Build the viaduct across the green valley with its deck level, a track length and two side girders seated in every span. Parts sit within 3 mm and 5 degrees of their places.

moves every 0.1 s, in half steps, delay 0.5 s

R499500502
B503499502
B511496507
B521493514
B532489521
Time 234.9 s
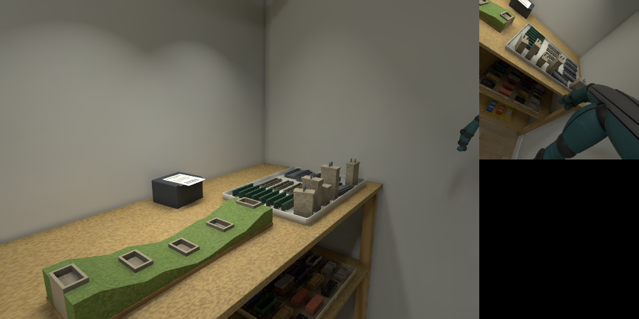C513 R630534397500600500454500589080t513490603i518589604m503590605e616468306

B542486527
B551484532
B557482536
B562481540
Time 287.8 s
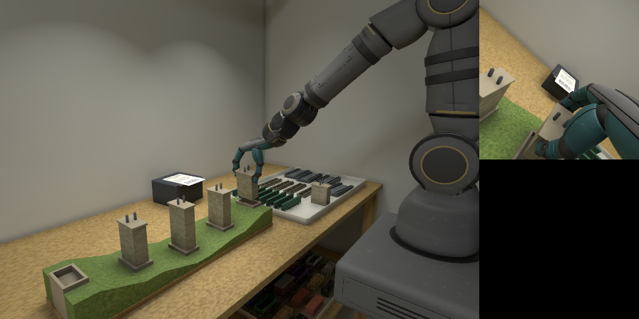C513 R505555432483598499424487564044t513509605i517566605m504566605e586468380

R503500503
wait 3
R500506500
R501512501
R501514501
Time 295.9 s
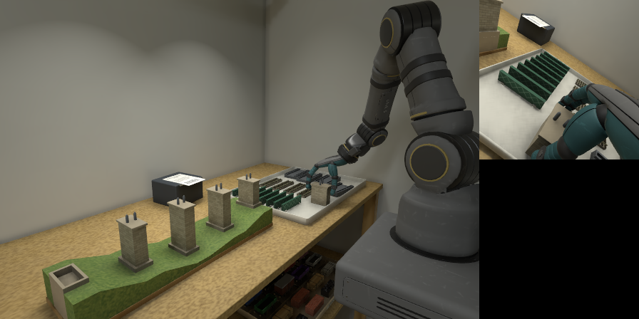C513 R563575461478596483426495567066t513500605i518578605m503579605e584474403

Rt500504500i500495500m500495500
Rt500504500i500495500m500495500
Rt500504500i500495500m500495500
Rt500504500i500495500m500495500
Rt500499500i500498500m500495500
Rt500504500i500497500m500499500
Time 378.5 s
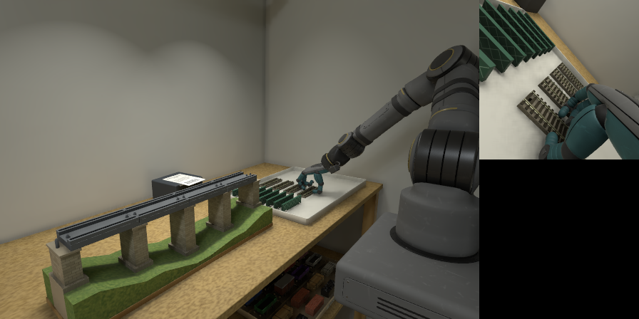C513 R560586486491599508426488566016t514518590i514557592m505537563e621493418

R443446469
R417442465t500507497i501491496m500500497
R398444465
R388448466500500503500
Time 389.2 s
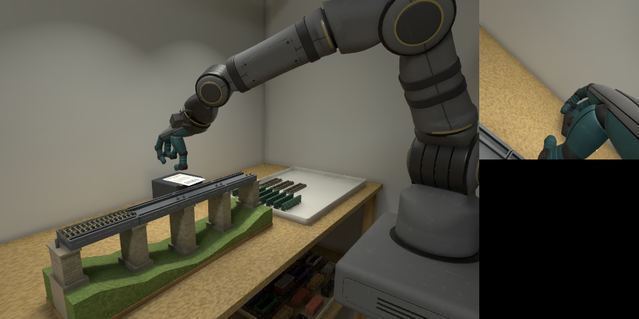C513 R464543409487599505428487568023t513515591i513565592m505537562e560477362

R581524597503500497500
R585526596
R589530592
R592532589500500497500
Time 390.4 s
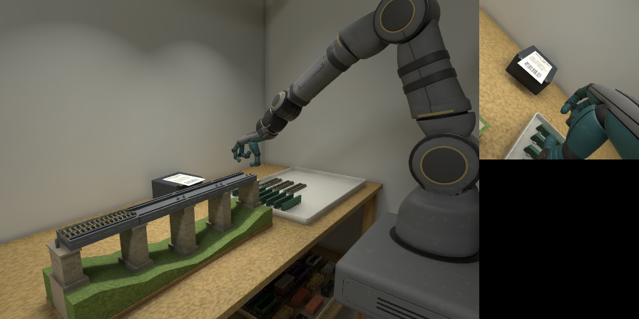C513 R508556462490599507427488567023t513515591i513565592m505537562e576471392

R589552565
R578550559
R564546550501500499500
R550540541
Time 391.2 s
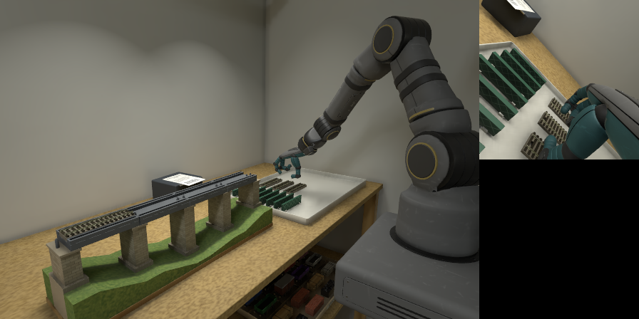C513 R543573487490599508426488566023t513515591i513565592m505537562e585479412

R501500501
hold
hold
hold
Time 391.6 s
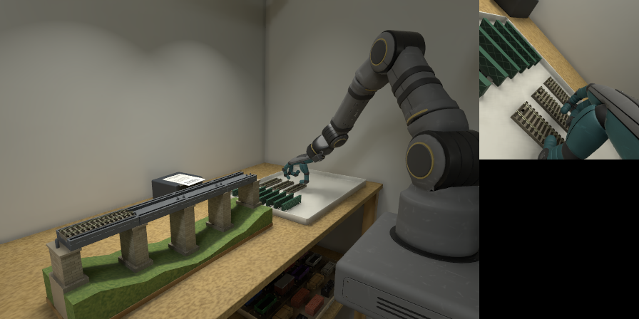C513 R550580494491599508426488566023t513515591i513565592m505537562e587483418

hold
R497500500
hold
hold
R499498499
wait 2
R500500500
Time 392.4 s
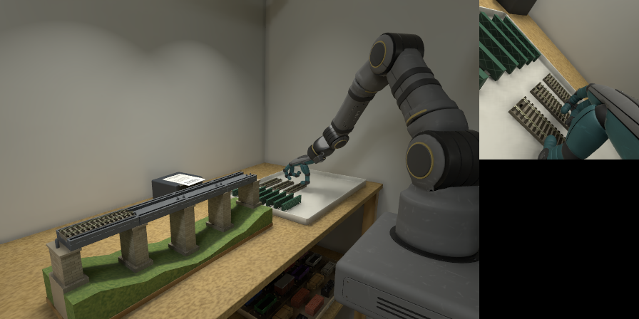C513 R551581494491599508426488566023t513515591i513565592m505537562e587484419

R500504500
R499510501
R499516501
R499520501
R500520500
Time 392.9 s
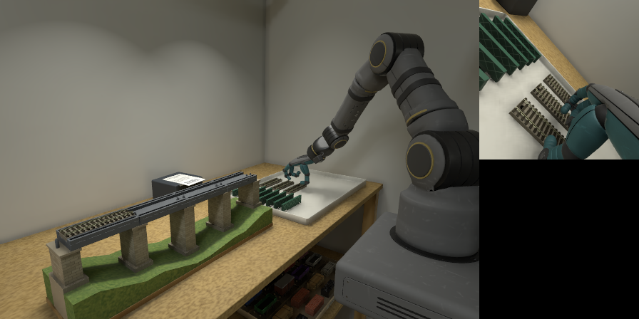C513 R551580494491599508426488566023t513515591i513565592m505537562e587484419

R500518500
R501514501
R500510500
R500506500
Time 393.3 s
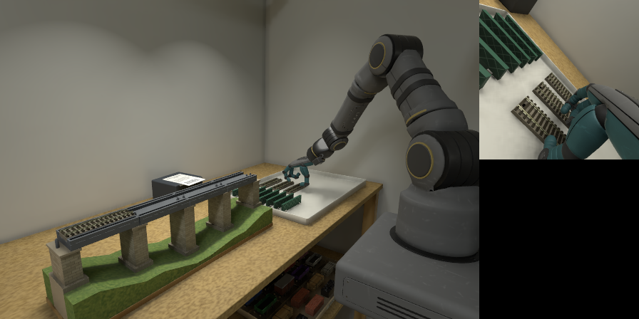C513 R550582494491599508426488566023t513515591i513565592m505537562e587485420

hold
hold
hold
Rt500502500i500497500
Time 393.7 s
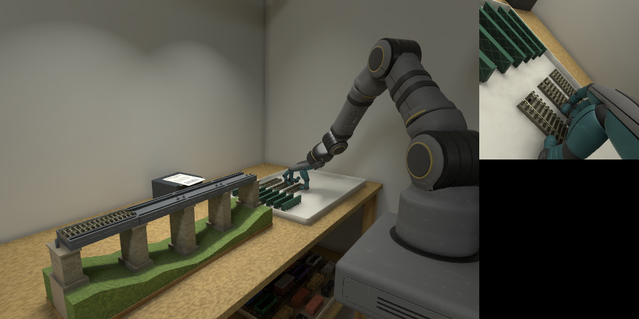C513 R551586494491599508426488566023t513515591i513565592m505537562e588486422

Rt501505500i501495500
Ri501495500
Ri500495500
Ri500495500
Rt500502500i500497500
Rt499500499i500498499
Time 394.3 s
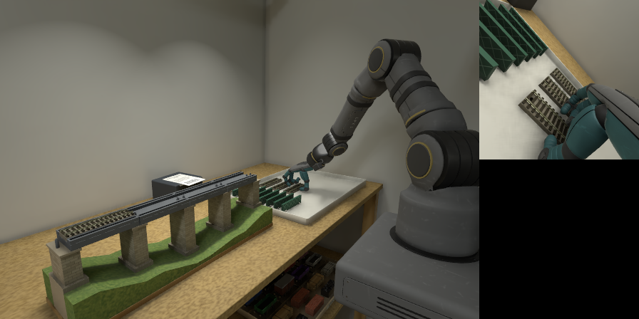C513 R551586494491599508426488566022t513515591i513563592m505537562e588487422

Rt500502498i501497498m500500498
R500498500m500500497
R500484500t500505499i501495499
R496466498t500505499i501493498m500500497
R483450485
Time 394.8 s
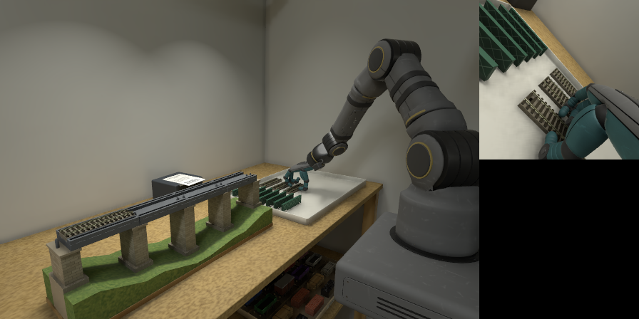C513 R551586494491599508426488566016t514519591i514558592m505537562e588487422

R465442469t500507498i501492497m500500497
R445438453500500503500
R425436444t500508497i501491497m500500497
R414438438500498503500
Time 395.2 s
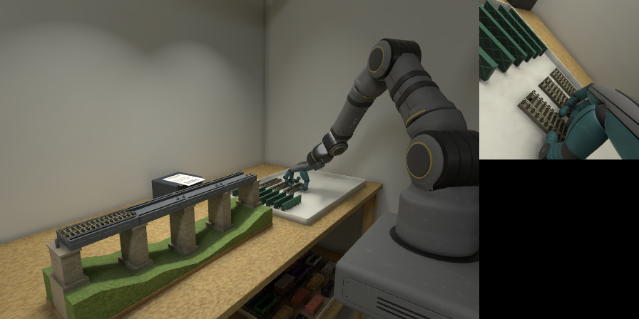C513 R551585494491599508426488566015t514519590i515558592m505537560e588486422

R407440437500498503500
R406446435i502491496m500501498
R407450434501500504500
R407454431
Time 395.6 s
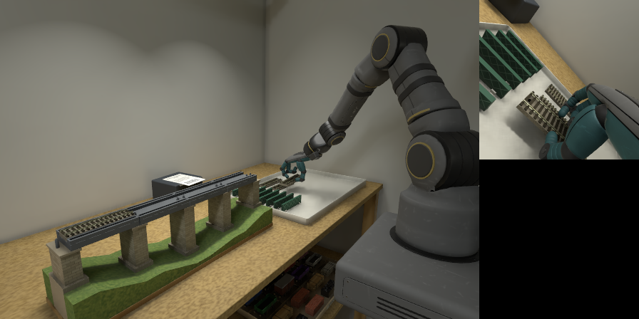C513 R545576489491599508426487566015t514519591i514557592m505537557e586480414

R407458428501498504500
R407460423501498504500
R410464420500500506500
R417466419500500506500
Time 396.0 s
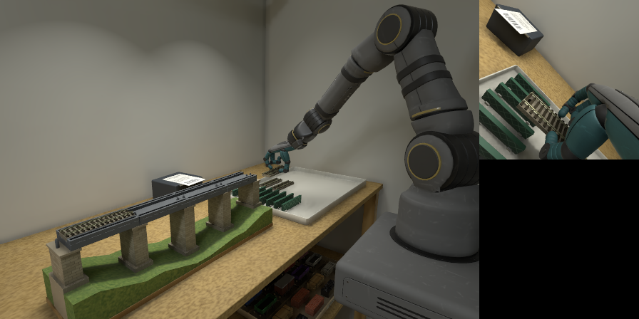C513 R529565478489599508426486566015t514519591i514557592m505537554e582474403

R424470420
R430474420501500504500
R431478419
R434480413501500504500e480502447
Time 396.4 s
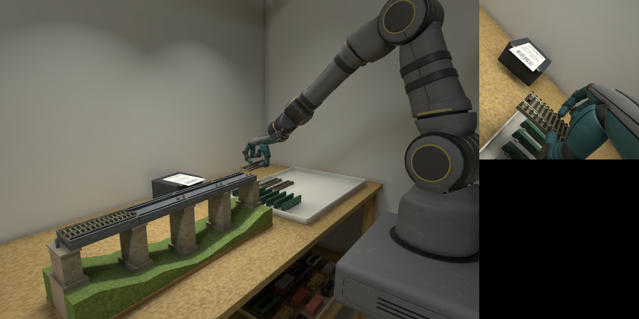C513 R511557465486599509426484565016t514519591i515557592m505538553e579471395

R435480408
R438482402501500504500
R438484394501498504500
R441486388501498504500
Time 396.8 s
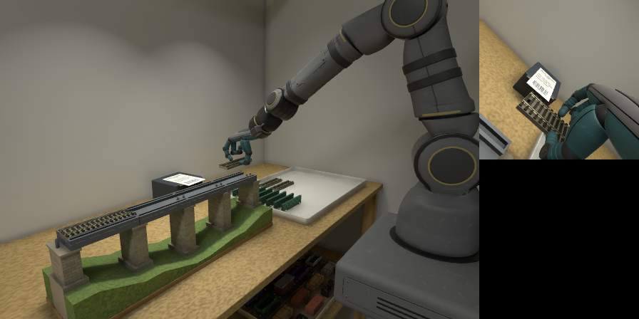C513 R497551450484598510426481565016t514519591i515557592m505538553e575470385

R444488385501500504500
R446492385501500504500
R451498384t501508497
R454504387500498503500
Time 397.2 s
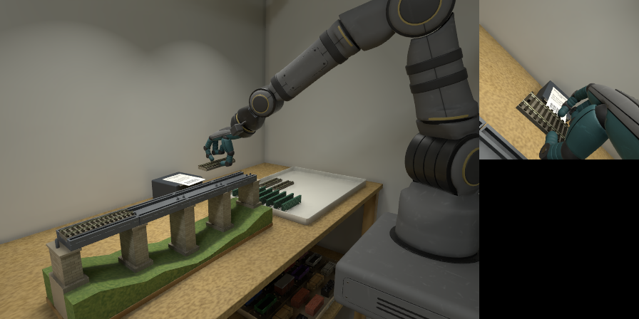C513 R485548434482598511427479565016t514519591i515557592m505538553e571471375

R458510394
R460514406
R462516423499500501500
R469516441
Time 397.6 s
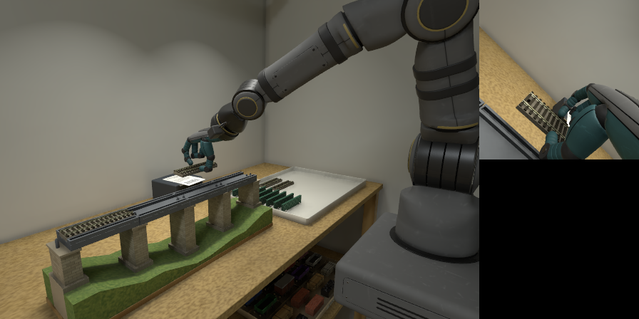C513 R474546413479597512427477564016t514519591i515557592m505538553e568474359

R476512460
R484510474
R492506488
hold
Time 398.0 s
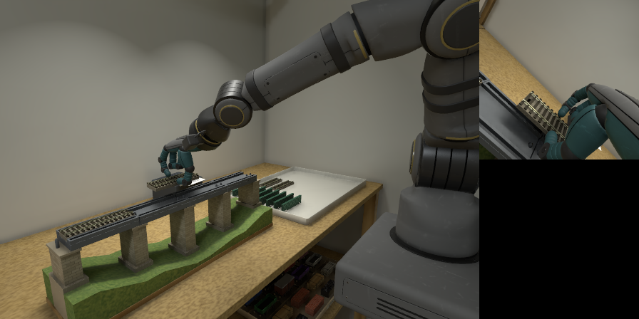C513 R466547393478597512427476564016t515519591i515557592m505538553e566481346

hold
hold
hold
hold
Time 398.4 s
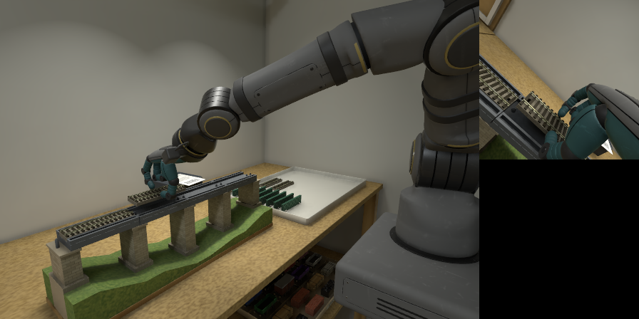C513 R461550383478597511427476564016t515519591i515557592m505538553e563485341

R501498504
hold
R501498504
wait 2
Rt501508497m499497500
hold
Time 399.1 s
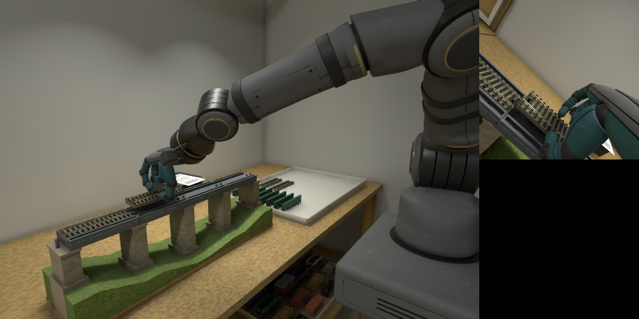C513 R460550383478597511427476564016t515519591i515557592m505538553e563486341

hold
Rm500498501
hold
hold
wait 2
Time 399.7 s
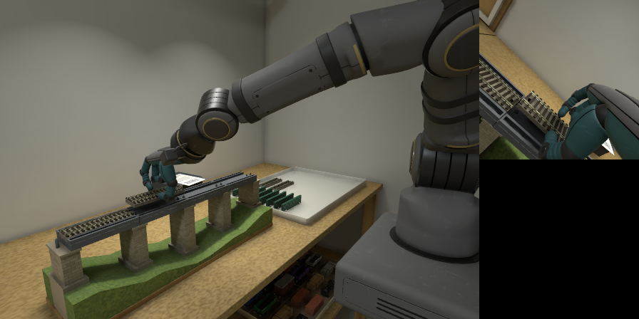C513 R460550383478597511427476564014t515519591i515557592m504535553e563485341

hold
R500504500501498501500
R499510499503496500500
R499514499503496500500
R499514499
hold
R501504501
R503500500
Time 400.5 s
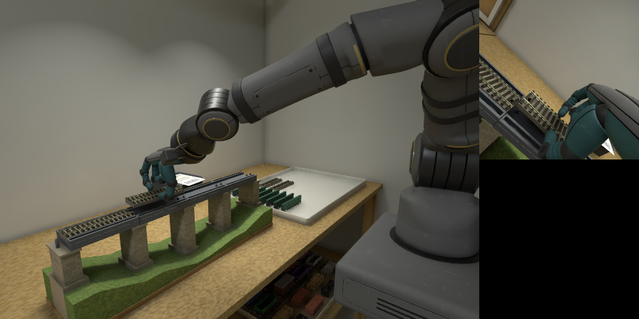C513 R460550383478597511427476564013t515519591i515557592m504533554e563486341

R504500499
R504498499
R504500499
R501502501494500494500
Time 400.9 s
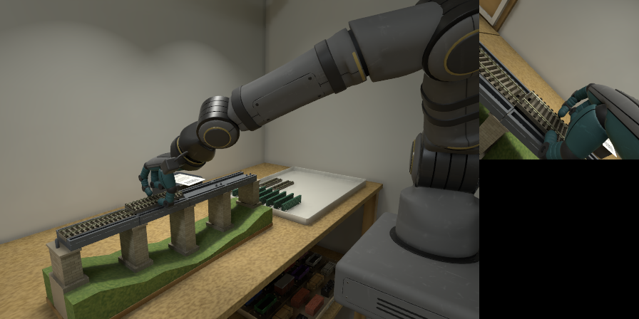C513 R460553382477597512426475562013t515519591i515557592m504533554e562487340

R500502503489500488500
R498502504486500485500
R498500504488498487500
R497500503
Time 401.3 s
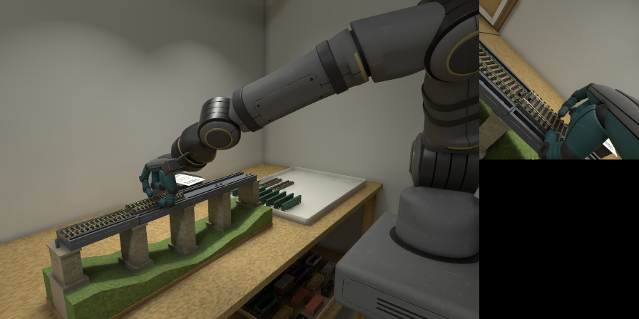C513 R461553382477597512426475562013t515519591i515557592m504533554e562487340

R496500504
hold
R500500503
hold
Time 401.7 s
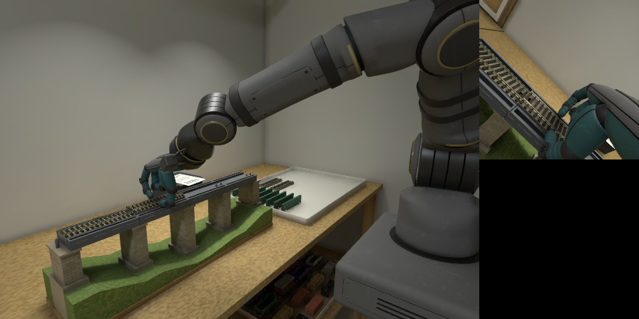C513 R461553382483598507425482563013t516519591i515557592m504533554e561485344

hold
Rt500504498i501495498
Rt499500500i500499500
Rt500499500i500501500
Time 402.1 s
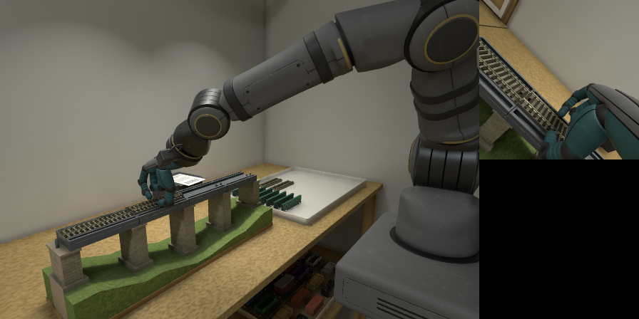C513 R460554382486599504424487563013t516519591i515557592m504533554e560484347

Rt500498500i500502500
Rt500497500i500503500
Rt499495500i499506500m500501503
Rt499497499i499505499m501501504
Rt499498500m501501505
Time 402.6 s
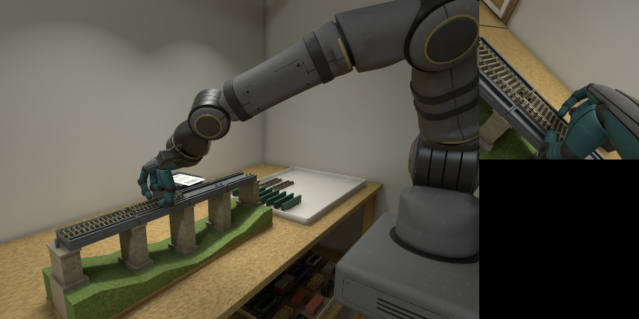C513 R460554382486599504424486563013t516519591i515558592m504533554e560484347

Rt499500500i499501499m501501504
Rm500502504
hold
hold
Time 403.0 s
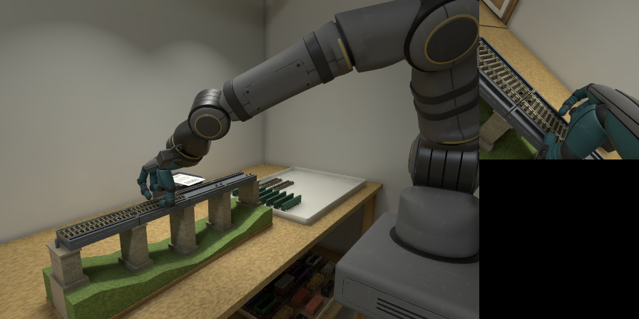C513 R460554382486599504424486563019t515516591i515561593m504534555e560484347

hold
hold
R500492503
R503478506
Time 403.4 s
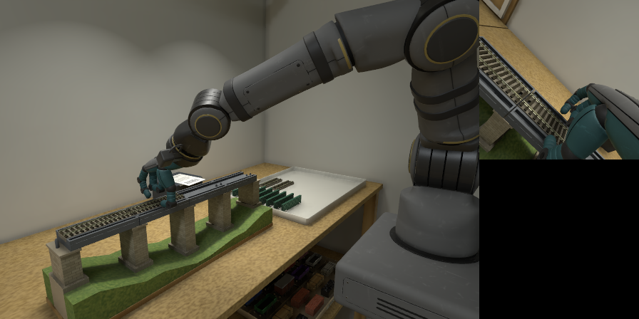C513 R460554382486599504424486563023t514514591i513564591m505535560e560484347

R509468521
R521466549
R532472580501502499500
R537478603
R537486614
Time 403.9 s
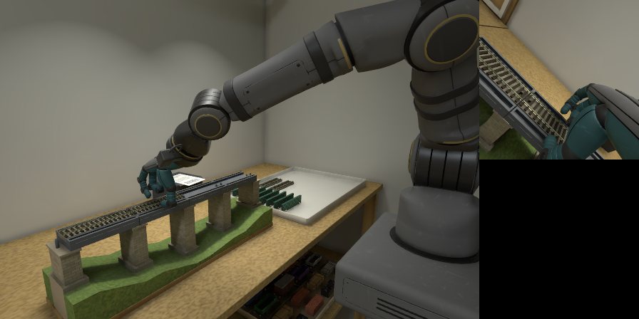C513 R460553382486599504424486563023t514514591i513564591m505536562e560484347

R536494620
R536500623500500497500
R538504621
R542510620501502499500
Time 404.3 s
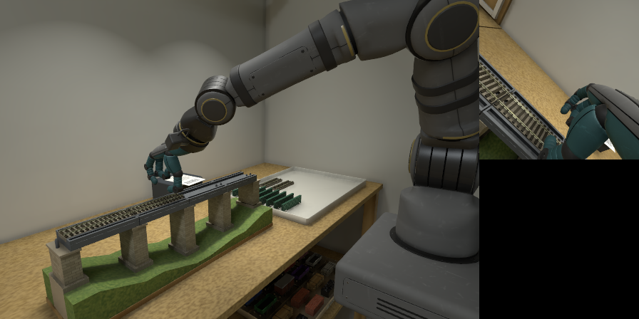C513 R464548389486599504424486563023t514514591i513564591m505536562e563479351

R548514617
R552516616501502499500
R555518613
R559522612501502499500
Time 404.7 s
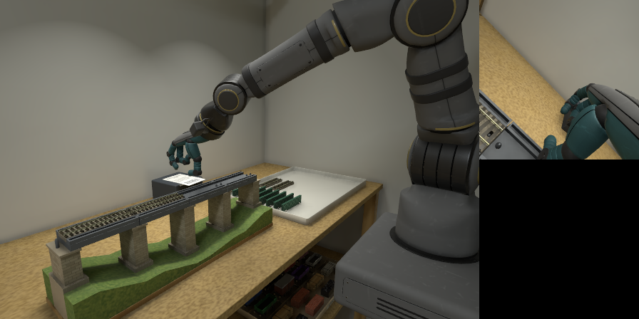C513 R470546411487599505424487564023t514514591i513564591m505536562e564475363

R564526608
R568528607501502499500
R572530602
R578532600501502499500
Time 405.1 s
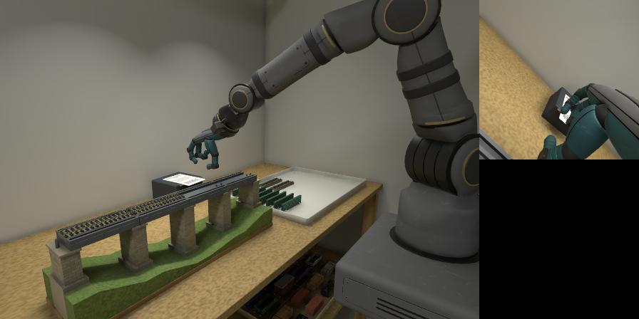C513 R479549432488599506424487564023t514514591i513564591m505536562e565473375

R582534596
R584536591501502499500
R585538587
R587538586e538520560
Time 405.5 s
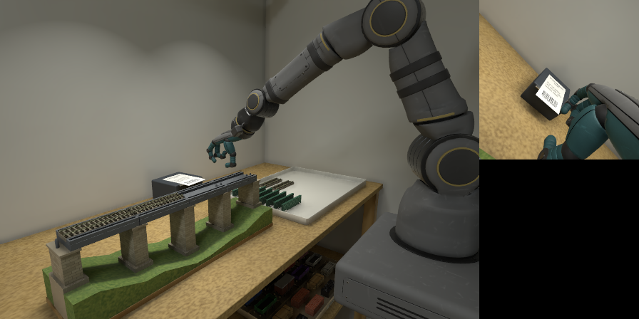C513 R490553451489599506425487565023t514514591i513564591m505536562e568473388

R590540583501502499500e539522559
R590542580
R590544577
R586544573
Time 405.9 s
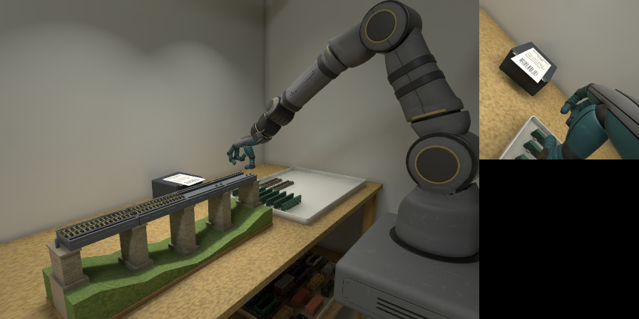C513 R504560469489599507425487565023t514514591i513564591m505536562e574475400

R577544567
R566542558
R554538551
R539530541
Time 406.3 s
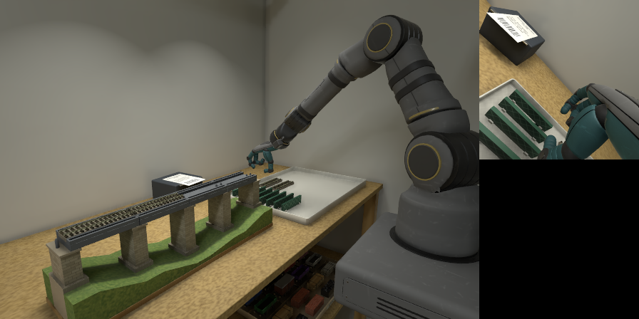C513 R520567484490599508426488566023t514514591i513564591m505536562e581479412

R526522530
R515514519
hold
hold
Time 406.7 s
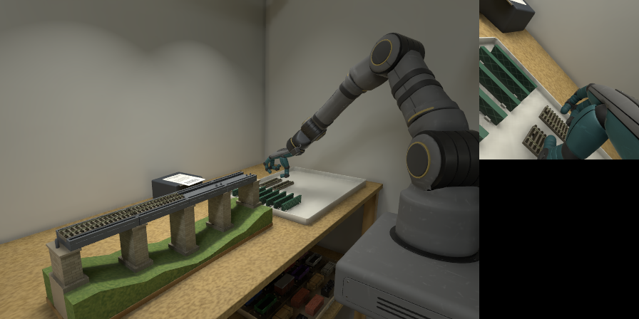C513 R535575496490599508426488566023t514514591i513564591m505536562e589486421

hold
hold
hold
hold
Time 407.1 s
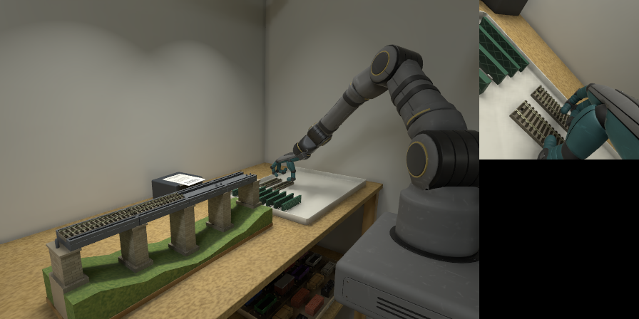C513 R541580503490599508426488566023t514514591i513564591m505536562e591490426

R499500499
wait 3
R500506500
R500514503
R500520503
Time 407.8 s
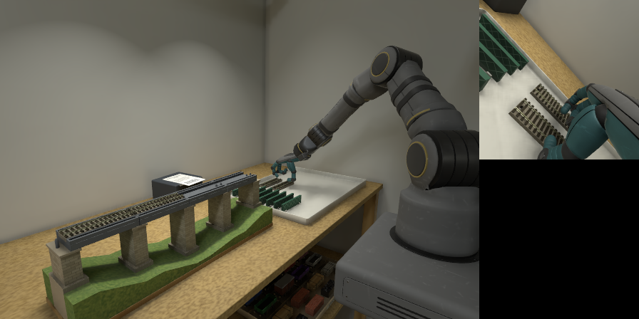C513 R541580503491599508426488566023t514514591i513564591m505536562e592491426

R501522501
R500520500
R499516499
R499512499
R500508500
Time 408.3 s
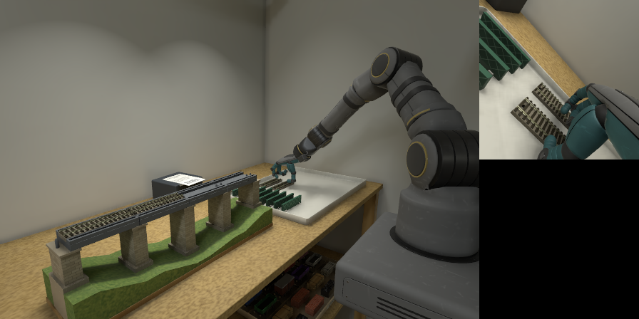C513 R541582503491599508426488566023t514514591i513564591m505536562e592491427

hold
hold
hold
Rt500503500i500497500
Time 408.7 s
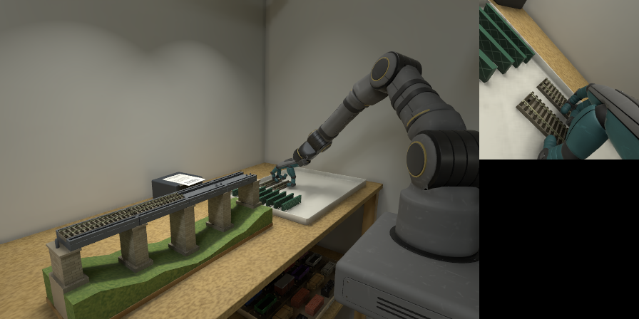C513 R541585503491599508426488566023t514514591i513564591m505536562e593494428

Rt500505500i500495500
hold
Ri500495500
Rt500502500i500495500
Rt501502500i501495500
Rt500500499i500499499
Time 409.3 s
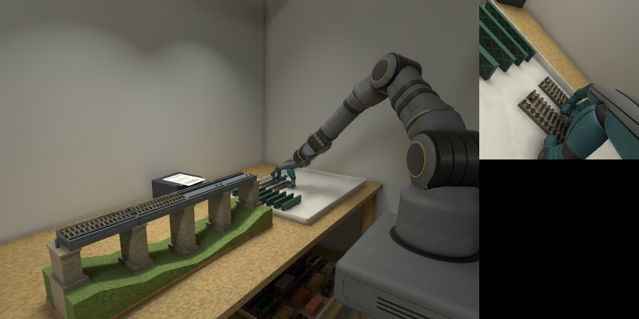C513 R541586503491599508426488566021t514516591i514563591m505536562e593494429

Rt500503498i501496498m500500499
Rt500507497i501494497m500500497
R500500500i501493497
R500498500t500508498i501491497m500500497
R500484500m500500497
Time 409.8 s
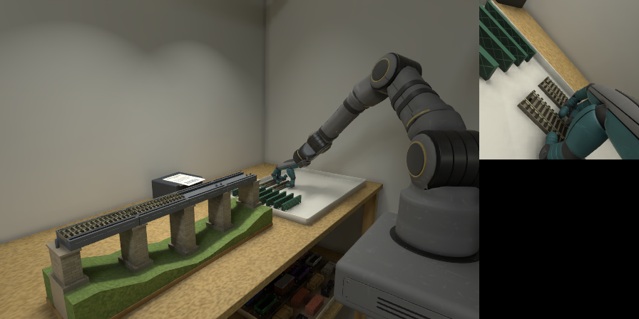C513 R541586503491599508426488566015t514519591i514557592m505536562e593494429

R497468497
R485452484t500508497m500500497
R470446465
R448442448501500501500
R434440436m500501498
